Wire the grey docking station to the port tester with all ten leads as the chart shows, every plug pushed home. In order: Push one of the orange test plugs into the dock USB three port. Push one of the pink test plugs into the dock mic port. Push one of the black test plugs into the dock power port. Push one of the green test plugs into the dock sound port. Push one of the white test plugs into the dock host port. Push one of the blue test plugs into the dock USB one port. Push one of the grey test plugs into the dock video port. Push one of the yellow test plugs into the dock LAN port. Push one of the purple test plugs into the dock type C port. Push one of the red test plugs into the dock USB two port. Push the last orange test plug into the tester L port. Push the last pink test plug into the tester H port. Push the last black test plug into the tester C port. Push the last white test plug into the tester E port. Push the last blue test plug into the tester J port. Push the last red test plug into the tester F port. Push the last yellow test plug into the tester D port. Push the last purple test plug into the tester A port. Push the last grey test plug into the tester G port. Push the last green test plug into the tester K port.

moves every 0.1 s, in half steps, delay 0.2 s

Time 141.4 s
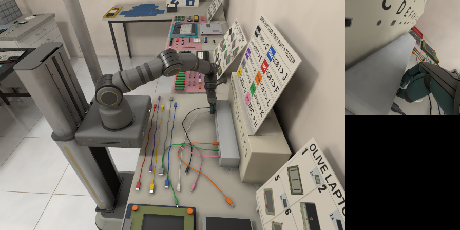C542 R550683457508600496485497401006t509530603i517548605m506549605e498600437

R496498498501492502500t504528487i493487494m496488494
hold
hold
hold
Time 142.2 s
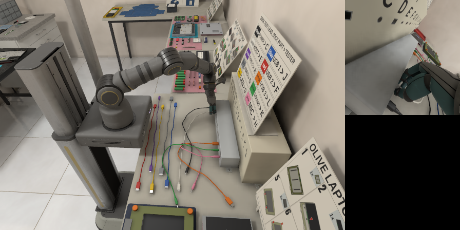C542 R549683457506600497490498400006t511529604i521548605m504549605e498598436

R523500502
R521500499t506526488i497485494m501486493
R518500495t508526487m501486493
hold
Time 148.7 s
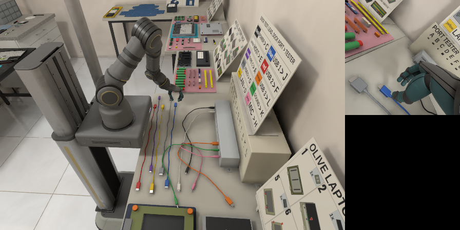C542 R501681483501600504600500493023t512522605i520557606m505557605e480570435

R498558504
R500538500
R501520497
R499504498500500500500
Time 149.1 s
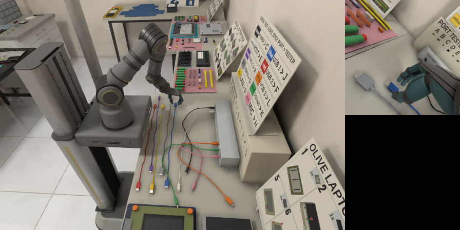C542 R501689484500600505600500492023t512522605i520557606m505557605e485577439

Rt501504500i500496500m500498501
Rt500506500i500494500m500496501
Ri500494500m500495500
Rt500506500i500494500m500495500
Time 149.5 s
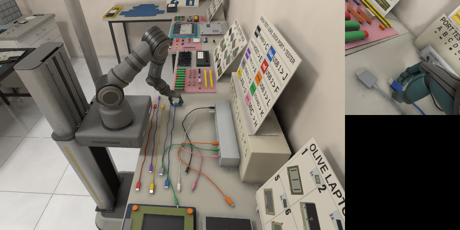C542 R500691484500600505600500492022t512522605i520556606m505557605e487579440

Rt500501500i500498500m500495500
Rt501504499i500496499m500499500
Rt501512496i499493497m500496498
Rt502519493i499490496m500494496
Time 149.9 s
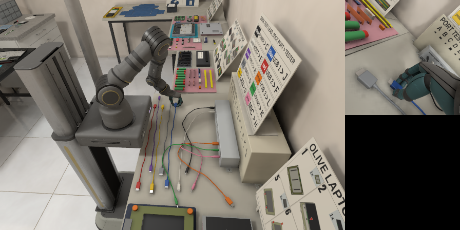C542 R501691484501600505600500492013t512526605i520551606m505552606e487579440

Rt502521492i498490496m500492496
Ri498490496
hold
Ri498489496
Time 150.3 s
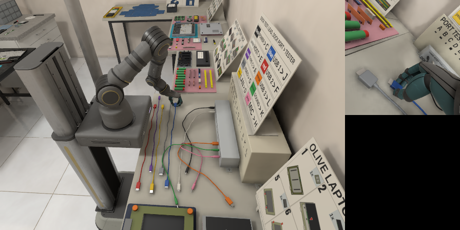C542 R500691484500600505600500492011t512528605i521550605m505552604e487579440

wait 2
R505474492500512500500
R509450487500522500500
R515440479500534500500
R517450470500538500500
R522466464500542500500
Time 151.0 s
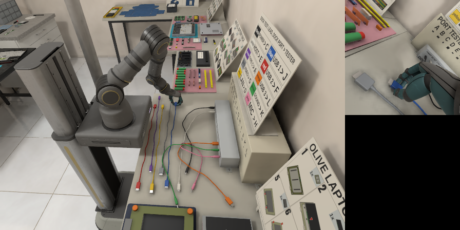C542 R501688483500600505599500486011t512528604i520550605m506552604e485576439

R526476459500544500500
R530480455500548500500
R531482449498548501500
R534482445498548501500
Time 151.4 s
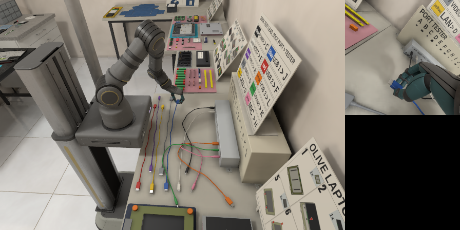C542 R504681478502600505593500463011t512528604i520550605m506552604e482572435

R534482445500548500500t504519493
R534482445500548500500
R534484445500548500500
R534486445498546501500
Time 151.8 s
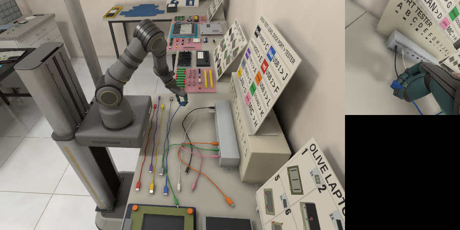C542 R511677468503600504576501435011t513528604i520550605m506552604e482570431

R534486445498546501500
R532488446500546500500e509506477
R533488443499548498500
R540490429500548500500
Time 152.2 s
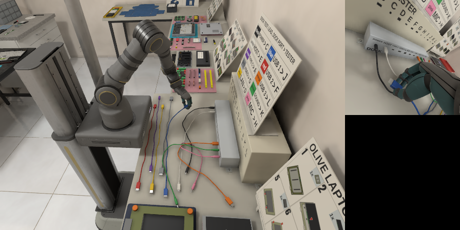C542 R516675459504600503555501417011t513528605i520551605m506552604e482570427

R549492414500548500500
R557496400500548500500
R560500393500548500500
R559502391498546501500
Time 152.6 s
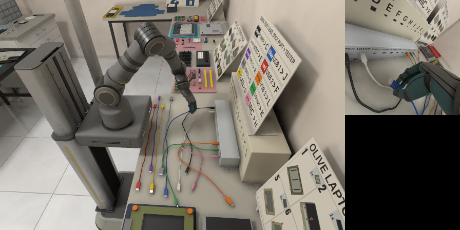C542 R524673447505600502530501404011t513528605i520551605m506552604e484571422

R556506395500546500500
R552516410499538498500
R544528431499530498500
R537542457
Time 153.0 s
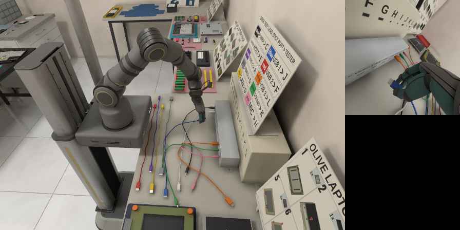C542 R532674431504600501505500400011t513528605i520551605m506552604e486573417

R529550479
R519540493
hold
hold
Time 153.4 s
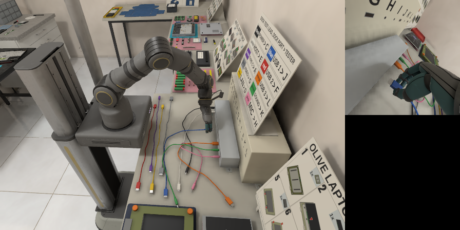C542 R539680421505600500492500400011t513528605i520551605m506552604e491580414

hold
hold
hold
hold
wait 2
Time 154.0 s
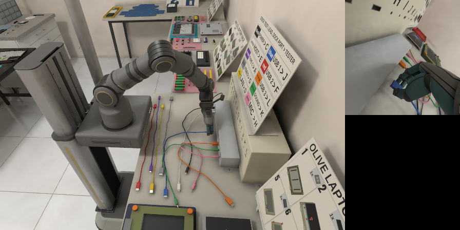C542 R541683421505600499492500400011t513528605i520551605m506552604e492582414

R502498499500510500500
R503498501497518499500
R507500503497524499500
R507500503496522498500
R512500500497516499500
R513500499
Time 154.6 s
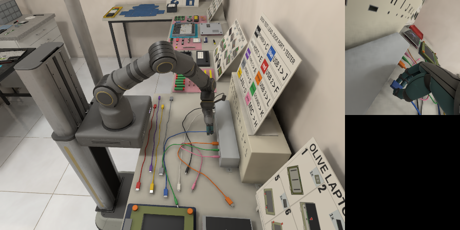C542 R541683421505600498484499401011t513528605i520551605m506552604e493583415

R515500498
R513498499
R508500502501498497500
R506500506501496497500
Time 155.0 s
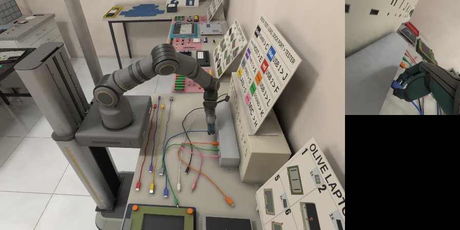C542 R543683422505600496477498403011t513528605i520551605m506552604e495586416

R504500502501492497500
R505500497499490498500
R507500496501488497500
R510502496501488497500
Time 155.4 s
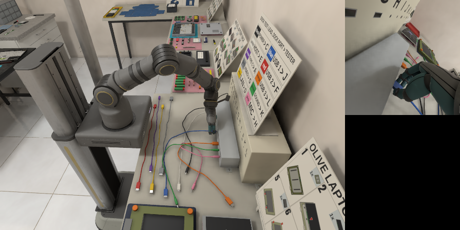C542 R544683422506600496478498402011t513528604i520551606m506551604e495586416

hold
hold
hold
R510498496499500498500t504523491i498487496m499491497
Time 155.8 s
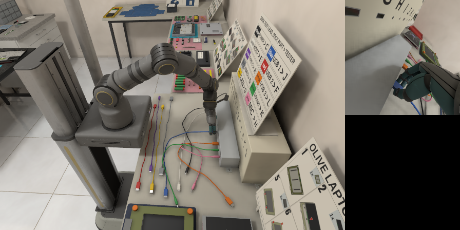C542 R544683421508600497485498401011t512528604i520551606m505552604e495585416

R512498497499502498500t505528487i497484494m499489495
R514498496501504497500t505529486i497483493m499488494
R516500499501504497500m500487494
R518500498
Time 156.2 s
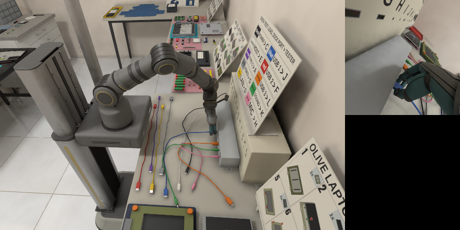C542 R545683421508600496484498401010t511529604i520551606m505552605e495585416

R519500500501502497500
R520500501
R517500501t510527487m498485493
hold
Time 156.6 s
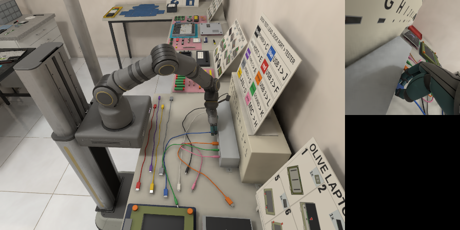C542 R546683421509600496482498402009t509530604i520550606m506553605e495586416

hold
hold
R502500499501492502500t512527487
R491500496500488504500
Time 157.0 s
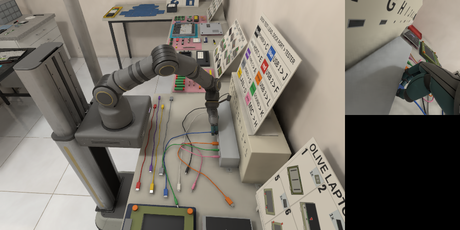C542 R547683421508600496481498402009t509530604i520551606m505553605e495587416

R488500496500488504500
R489500498
hold
R493500497
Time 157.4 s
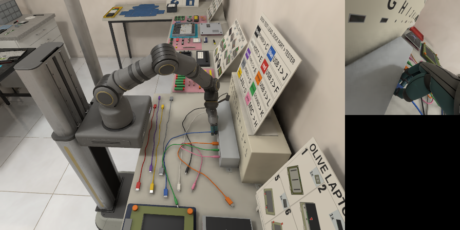C542 R546683421507600497486498401010t513528604i520550606m506552605e495585416

Rt506529486m499488494
hold
hold
R503500498499506498500
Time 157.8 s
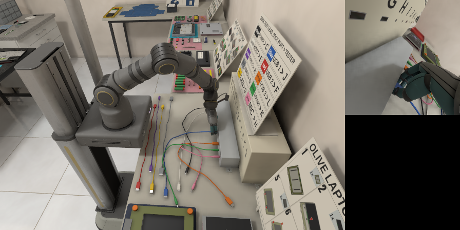C542 R545683421507600497488498401010t515528605i521550606m506551605e494585416

R509500499500510496500
R513500499500510496500
R518500498500506496500
hold
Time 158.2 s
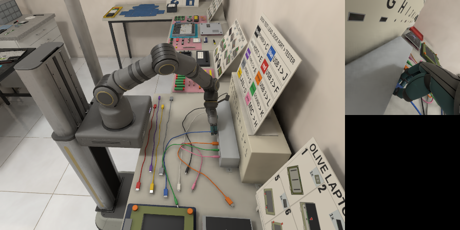C542 R546683421508600497484498401010t513528604i521550606m506551605e495585416

Rt508529486
R505500497501496502500
R500500496502490506500t507522491i498487495m499490496
R498500497t503508498i499496499m499496499
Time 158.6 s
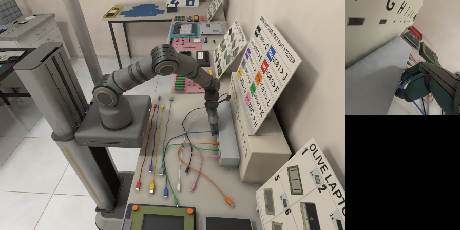C542 R546683421509600496482498402010t511529604i520550606m506552605e495586416

Rt499500500i500501500m500501500
R501500497t499499500i499502500
Rt500499500i500502500m500502500
Rt500499500i500502500m500503500
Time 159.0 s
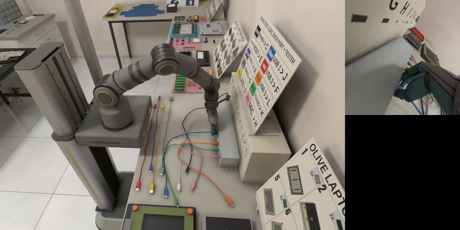C542 R546683421506600497487498401013t511527605i521552606m506553605e495585416

Rt501495500i500505500m500506500
Rt502495499m500504500
Rm500501500
Rt501499500
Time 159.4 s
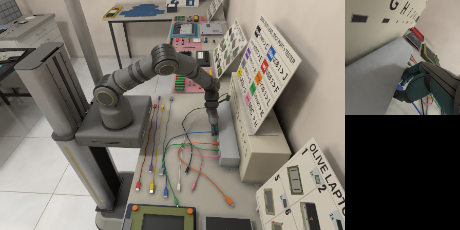C542 R546683421506600497487498401020t511523605i520555606m506557605e495585416

hold
hold
R490476499500498500500t500498500i500502499m500502500
R479456501500494500500
R465446501500482500500
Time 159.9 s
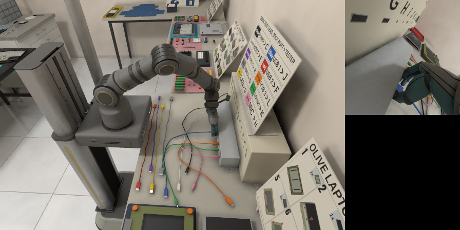C542 R546683421506600497487498401023t512521605i520557606m506557605e495585416

R456454505501470502500
R446464513501462502500
R443470527501458502500
R448480545500458500500
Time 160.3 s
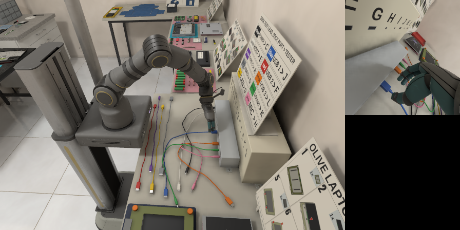C542 R539674422506600498502498400027t512519604i520559605m506559605e487574414

R456488561500458500500
R461496577501458502500
R461498587501456502500
R461498591501456502500
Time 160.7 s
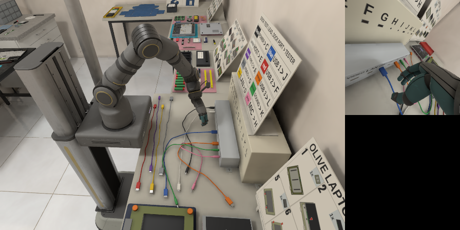C542 R532672429507600500524498403027t512519604i520559605m506559605e482569416

R461498591501456502500
R461498591501456502500
R461500591501458502500
R461498591501458502500e500504526
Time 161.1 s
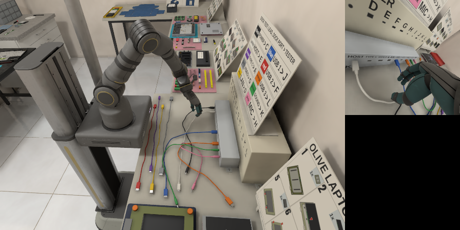C542 R525671445506600502548499412027t512519604i520559605m506559605e479567421

R462498589501460502500e503506524
R468498575500464500500
R476498558502472499500
R486500533502482499500
